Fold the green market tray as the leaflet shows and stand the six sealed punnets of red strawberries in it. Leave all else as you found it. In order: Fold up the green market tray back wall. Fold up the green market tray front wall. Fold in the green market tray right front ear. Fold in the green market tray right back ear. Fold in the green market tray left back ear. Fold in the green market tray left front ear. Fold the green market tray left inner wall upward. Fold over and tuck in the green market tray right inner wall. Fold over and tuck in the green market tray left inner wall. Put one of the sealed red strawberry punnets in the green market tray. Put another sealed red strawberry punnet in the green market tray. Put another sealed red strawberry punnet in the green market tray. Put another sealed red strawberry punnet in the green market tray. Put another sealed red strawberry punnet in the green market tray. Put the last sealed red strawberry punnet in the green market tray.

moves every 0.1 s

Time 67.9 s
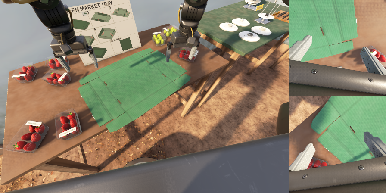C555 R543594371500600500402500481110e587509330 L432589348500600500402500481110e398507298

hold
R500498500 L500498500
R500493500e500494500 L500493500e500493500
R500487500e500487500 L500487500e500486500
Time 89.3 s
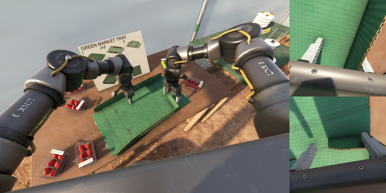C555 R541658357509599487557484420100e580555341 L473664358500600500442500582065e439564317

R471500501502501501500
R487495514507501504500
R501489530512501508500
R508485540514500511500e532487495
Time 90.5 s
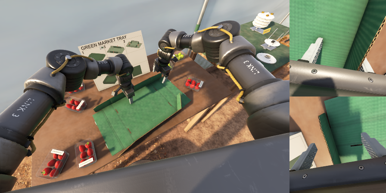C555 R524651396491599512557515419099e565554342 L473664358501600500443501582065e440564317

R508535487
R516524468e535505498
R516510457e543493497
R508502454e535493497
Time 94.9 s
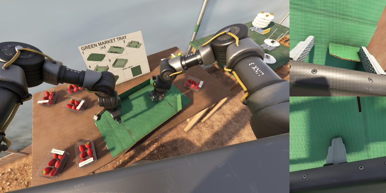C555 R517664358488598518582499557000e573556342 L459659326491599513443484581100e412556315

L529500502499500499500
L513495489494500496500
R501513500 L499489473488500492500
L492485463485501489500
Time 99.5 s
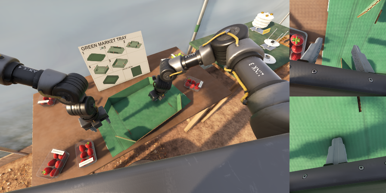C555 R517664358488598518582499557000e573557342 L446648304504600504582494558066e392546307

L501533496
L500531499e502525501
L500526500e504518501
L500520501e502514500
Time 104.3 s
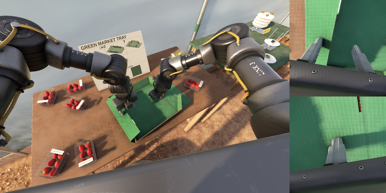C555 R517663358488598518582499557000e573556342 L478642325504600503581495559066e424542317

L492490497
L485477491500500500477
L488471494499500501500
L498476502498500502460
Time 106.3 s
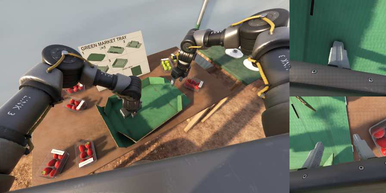C555 R553646379495600497581506559067e589545339 L479664329488598517581500559000e439560317

L499513499
hold
hold
R500502502
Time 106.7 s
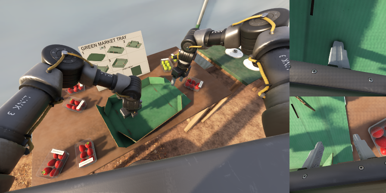C555 R553645379495600497581505559067e589545339 L479664329488598517581499559000e439560318

R500503503
R500504503
R500503503
hold
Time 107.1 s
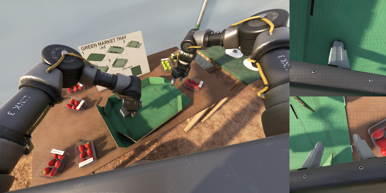C555 R553646379495600497581505559067e589546339 L479664329488598517581499559000e439560318

hold
R500515501499500499500
R500528501
R500533501
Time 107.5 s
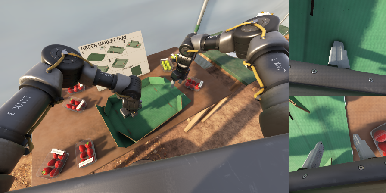C555 R553653379496600496581505559067e587549340 L479664329488598517581499559000e439560318

R501530502
R501525502
R500520501e498519500
R499515501e500517499
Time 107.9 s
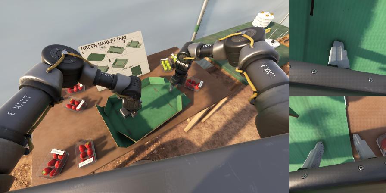C555 R553663379496600496581505559067e585558340 L479664329488598517581499559000e439560318

R499512501e499510499
R497507500
R495504498
R494504497
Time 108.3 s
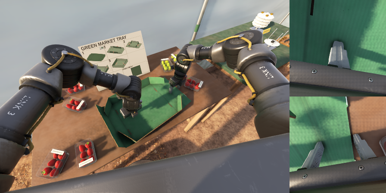C555 R552664379497600498581504558067e585560340 L479664329488598517581500559000e438560318

R493503497
R495500498
R496497499
R497494500
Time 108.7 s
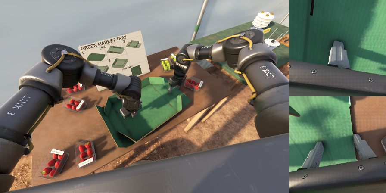C555 R552663378497600497581504558068e585559340 L479664329488598517581500559000e438560317

R497494500
R498498501
R500502502
R502505504
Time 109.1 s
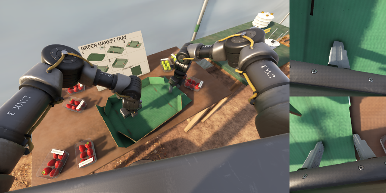C555 R552663378496600497581505559067e585559340 L479664329488598517581500559000e439560318

R504506505
R502506503
R499505501
R496503499
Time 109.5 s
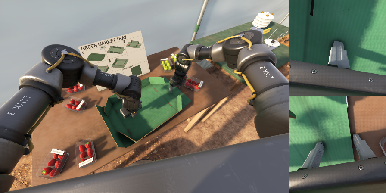C555 R553664379496600497581505559067e585560340 L479664329488598517581499559000e438560318

R494501498
R494496498
R496490499
R495486498
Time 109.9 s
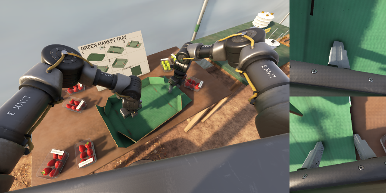C555 R551662378497600497581504558068e585558340 L479664329488598517581500559000e438560317

R493485497
R492485496
R491485495
R489487494
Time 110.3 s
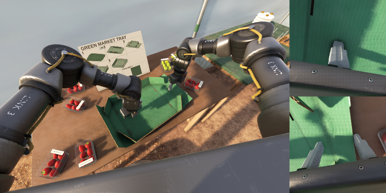C555 R550655377497600498581504558068e586554340 L479664329488598517581500559000e438560317

R487489493
R484492490
R480494488
R478497486
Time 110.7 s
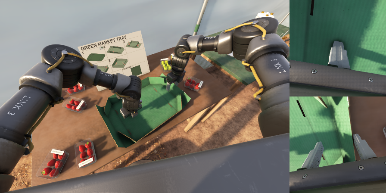C555 R544651373497600498581503558068e586551340 L479664329488598517581500559000e438560318

R478498487
R480500488
R482500489
R484495490
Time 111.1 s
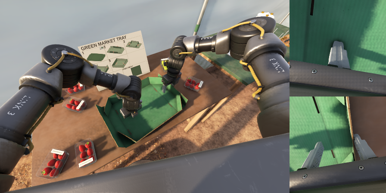C555 R538649368497600497581504558068e584550340 L479664329488598517581500559000e438560318

R483489490
R480487488
R477487485
R474491483
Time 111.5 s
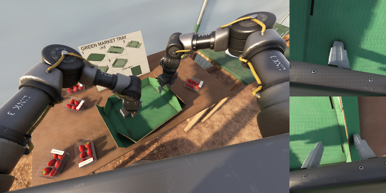C555 R530644362497600497581504558067e582547341 L479664329488598517581500559000e438560318

R473496483
R475501484
R478504487499500501483
R485507491
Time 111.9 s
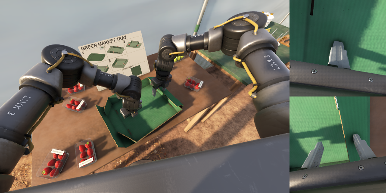C555 R521643356497600497581504558067e576548342 L479664330488598517581499559000e439560318

R492508496
R496507499
hold
hold
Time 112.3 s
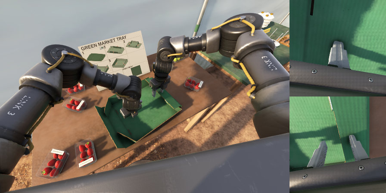C555 R520644355496600497581505558050e575549342 L479664330488598517581499559000e439560318

hold
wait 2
R505504505499500500478 L499499499
R509504509 L500483499499501500510
R508504508 L499465500499501500506
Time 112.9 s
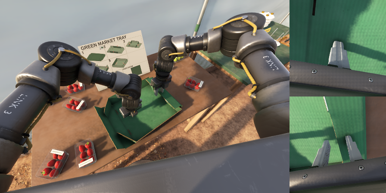C555 R522644356497600496581505558029e576548341 L479659328488598517581500558000e438558317

Re503503500 L498454498498500499522e491462501
Re500499500 L492455491495500497500
L484459484492500495539
L476465479490500493500
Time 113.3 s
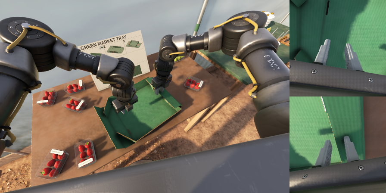C555 R522644357497600497581505558029e576547341 L475640324493599509581500558040e429543317

L471472476489500493518
L467484473492500495500
L464493472496500497504
L462501472498500499500e460498488
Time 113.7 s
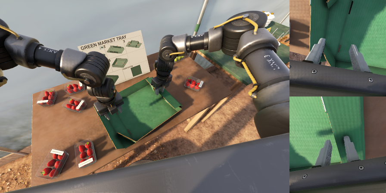C555 R522644357497600496581505558028e576547341 L461634312500600501581499558055e408538312

L463507474
L472516480
L482525487
L493529495
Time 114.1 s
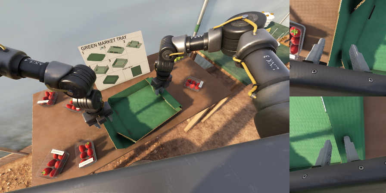C555 R523645357497600497581505558029e576548341 L451642305500600500581500558055e398543309

L501527502500500500495
L514516510500500500500
L524505517500500500487
L523497516
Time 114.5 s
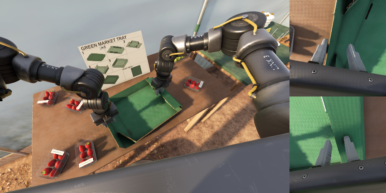C555 R523645357497600496581505558028e576548341 L457647309500600500581500558042e402549311

L518495512500500500491
L515495512
L518495514500500500494
L519495514e517493506
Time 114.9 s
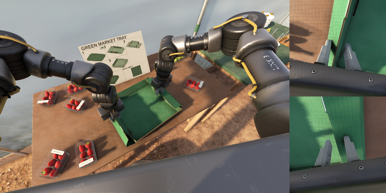C555 R523645357497600497581505558029e576548342 L463645314499600499581501558029e409548314

R500504500 L519496514e517493505
R497508498502500498500 L520498514
R495513496503500496500 L521499515
R495516496 L522502516
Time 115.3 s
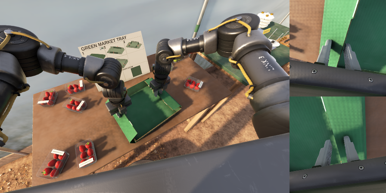C555 R521648356500600500581500558028e573549342 L472644320499600499581501558028e417546316

R498516498 L522505517
R500512500500500500500 L520508515
L517511513
L511515508
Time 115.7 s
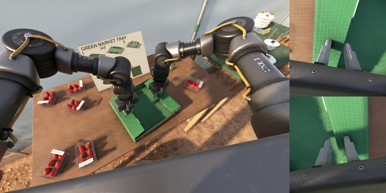C555 R520650355500600500581500558028e571551342 L479647325499600499581501558029e426549317

L505517504
R501499501 L502515502
R501494501 L502511502501500499500
R501491501
